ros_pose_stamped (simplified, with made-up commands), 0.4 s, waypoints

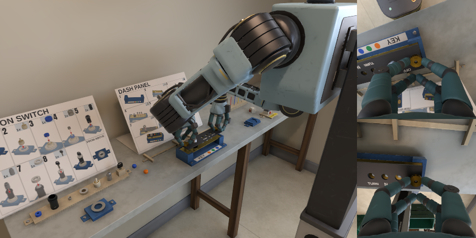R 418 -149 904, -6 0 -100, 5 -100 0, 17, tips 18 -18 131, 19 16 130, -19 7 127, -19 -7 127. L 456 44 904, 6 -2 -100, 32 95 0, 18, tips 18 16 130, 19 -18 131, -19 -7 127, -19 5 128. Base. Camera -182 717 1454, 63 -64 -44, -71 -71 1
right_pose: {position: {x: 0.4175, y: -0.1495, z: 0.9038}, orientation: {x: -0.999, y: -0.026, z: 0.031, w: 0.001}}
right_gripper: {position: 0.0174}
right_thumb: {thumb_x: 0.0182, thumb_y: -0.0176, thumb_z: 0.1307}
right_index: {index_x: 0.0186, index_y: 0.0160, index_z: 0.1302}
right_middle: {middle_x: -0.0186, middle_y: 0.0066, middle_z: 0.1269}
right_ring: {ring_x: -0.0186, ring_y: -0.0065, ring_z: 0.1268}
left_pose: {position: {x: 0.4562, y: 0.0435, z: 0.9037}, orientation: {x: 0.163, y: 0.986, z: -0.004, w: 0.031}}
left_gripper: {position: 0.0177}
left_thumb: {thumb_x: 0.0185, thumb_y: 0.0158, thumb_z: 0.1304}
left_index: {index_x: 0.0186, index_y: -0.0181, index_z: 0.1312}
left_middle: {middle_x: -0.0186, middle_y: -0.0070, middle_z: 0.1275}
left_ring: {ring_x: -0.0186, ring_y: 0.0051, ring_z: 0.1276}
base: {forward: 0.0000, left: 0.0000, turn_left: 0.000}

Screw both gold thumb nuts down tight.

right_pose: {position: {x: 0.4172, y: -0.1458, z: 0.9041}, orientation: {x: -0.996, y: 0.080, z: 0.031, w: 0.002}}
right_gripper: {position: 0.0026}
right_thumb: {thumb_x: 0.0183, thumb_y: -0.0072, thumb_z: 0.1275}
right_index: {index_x: 0.0186, index_y: 0.0033, index_z: 0.1252}
right_middle: {middle_x: -0.0186, middle_y: 0.0030, middle_z: 0.1253}
right_ring: {ring_x: -0.0186, ring_y: -0.0030, ring_z: 0.1251}
left_pose: {position: {x: 0.4546, y: 0.0409, z: 0.9039}, orientation: {x: 0.272, y: 0.962, z: -0.008, w: 0.029}}
left_gripper: {position: 0.0026}
left_thumb: {thumb_x: 0.0184, thumb_y: 0.0081, thumb_z: 0.1266}
left_index: {index_x: 0.0186, index_y: 0.0010, index_z: 0.1242}
left_middle: {middle_x: -0.0186, middle_y: -0.0002, middle_z: 0.1241}
left_ring: {ring_x: -0.0186, ring_y: -0.0010, ring_z: 0.1250}
base: {forward: 0.0005, left: -0.0002, turn_left: 0.001}
